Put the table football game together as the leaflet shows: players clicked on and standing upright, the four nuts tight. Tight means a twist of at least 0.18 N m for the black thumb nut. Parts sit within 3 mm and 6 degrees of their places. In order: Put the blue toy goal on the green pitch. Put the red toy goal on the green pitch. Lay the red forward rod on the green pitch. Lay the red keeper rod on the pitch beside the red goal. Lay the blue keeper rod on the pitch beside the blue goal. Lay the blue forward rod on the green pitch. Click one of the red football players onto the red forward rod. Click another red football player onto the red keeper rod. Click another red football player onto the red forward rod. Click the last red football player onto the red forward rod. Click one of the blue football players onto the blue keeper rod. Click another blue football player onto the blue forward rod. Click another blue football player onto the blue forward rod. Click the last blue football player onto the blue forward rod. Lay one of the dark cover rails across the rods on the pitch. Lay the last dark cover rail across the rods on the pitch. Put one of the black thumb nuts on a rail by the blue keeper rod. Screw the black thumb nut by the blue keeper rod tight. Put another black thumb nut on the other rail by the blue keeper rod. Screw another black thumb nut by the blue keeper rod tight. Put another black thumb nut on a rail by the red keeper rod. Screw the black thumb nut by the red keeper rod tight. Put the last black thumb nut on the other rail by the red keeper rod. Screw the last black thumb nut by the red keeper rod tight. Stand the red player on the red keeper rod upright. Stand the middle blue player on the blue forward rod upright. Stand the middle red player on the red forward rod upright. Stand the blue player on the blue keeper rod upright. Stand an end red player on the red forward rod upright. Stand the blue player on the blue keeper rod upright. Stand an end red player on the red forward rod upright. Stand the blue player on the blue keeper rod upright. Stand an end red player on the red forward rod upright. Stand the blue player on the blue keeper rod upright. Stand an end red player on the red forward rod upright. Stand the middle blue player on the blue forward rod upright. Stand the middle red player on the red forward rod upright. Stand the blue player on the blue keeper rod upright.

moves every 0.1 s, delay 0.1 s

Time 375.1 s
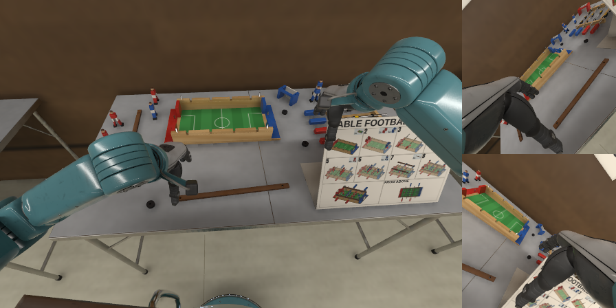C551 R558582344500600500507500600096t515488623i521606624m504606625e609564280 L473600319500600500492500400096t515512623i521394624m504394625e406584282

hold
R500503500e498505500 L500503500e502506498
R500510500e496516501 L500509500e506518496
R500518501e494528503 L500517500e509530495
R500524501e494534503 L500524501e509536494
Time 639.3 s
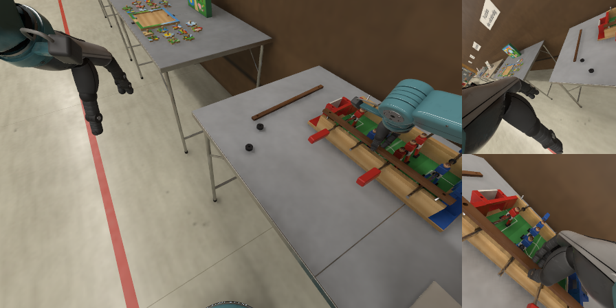C551 R609608354501600498585500553013t515530624i522558625m504559625e619545277 L449555329500600497492497400096t515512623i521394624m504394625e385539285

R500502500
R500503500500499500500
R500504500
R500505500
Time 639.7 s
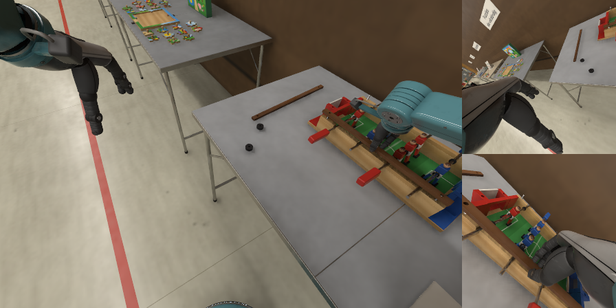C551 R609610354501600498585500553013t515530624i522558625m504559625e619545277 L449555329500600497492497400096t515512623i521394624m504394625e385539285

R500505500
R500505500
R500505500
R500505500
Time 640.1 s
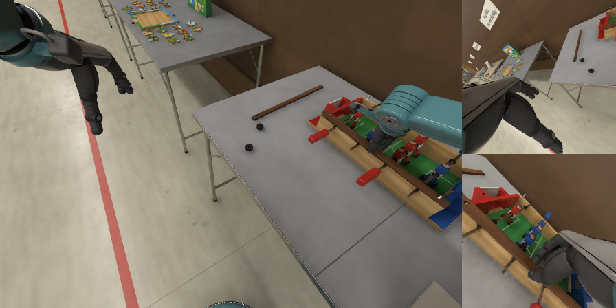C551 R609612354501600498584500553013t515530624i522558625m504559625e619546277 L449555329500600497492497400096t515512623i521394624m504394625e385539285

R500505500
hold
R500502500
R500503500500500500500
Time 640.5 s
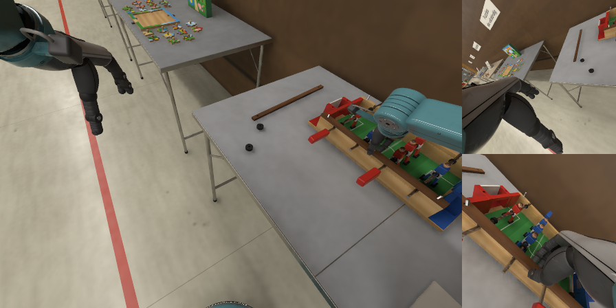C551 R609613354501600498585500553013t515530624i522558625m504558625e618547277 L449555329500600497492497400096t515512623i521394624m504394625e385539285

R500500500
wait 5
Rt501513496i499492497
Rt500506499i499496499m500497499
Rt500499500i501500500m500501500
Ri500501500
Rt500499500i500502500m500502500
Rt500498500i500502500m500502500
Rt500497500i500503500m500503500
Rt500492500i500510500m500510500
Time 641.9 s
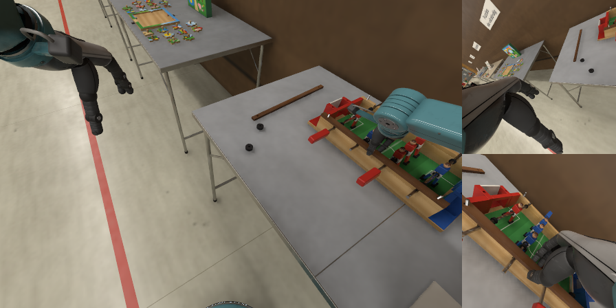C551 R609613354501600498585500553022t515526625i522562626m504563625e618547277 L449555329500600497492497400096t515512623i521394624m504394625e385539285

Ri500511500m500511500
Rt500496500m500508500
hold
hold
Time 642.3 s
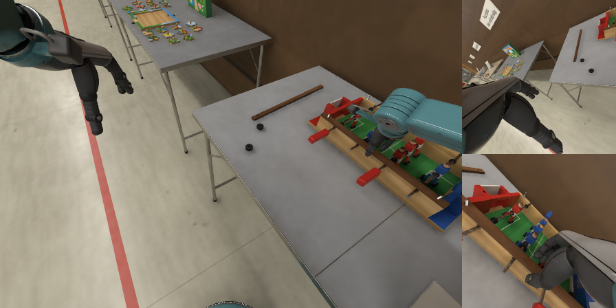C551 R609613354501600498585500553036t515521625i522572626m504572625e618547277 L449555329500600497492497400096t515512623i521394624m504394625e385539285

Rt500501500
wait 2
R500493500500499500500
R500482500500497500500
R497477503500488500500
R494480505500477500500
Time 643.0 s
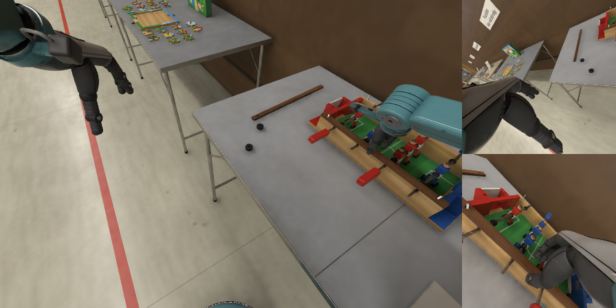C551 R609608354501600498582500557036t515522625i522573626m504572625e620544275 L449555329500600497492497400096t515512623i521394624m504394625e385538285

R491485508500469500500
R491490509500466501500
R490493509501464501500e509493489
R490494509501464501500
